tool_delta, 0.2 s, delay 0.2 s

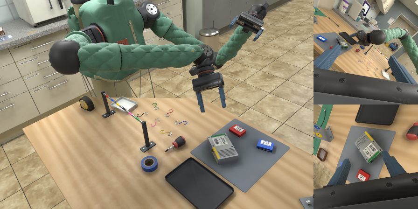R 147 607 779, 9 69 -72, -90 37 24, 73. L 337 461 1114, -54 7 -84, -79 -39 47, 110. Camera 749, -7 59 80, 99 11 0

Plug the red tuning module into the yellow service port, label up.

R449469526465502510500 L500500499
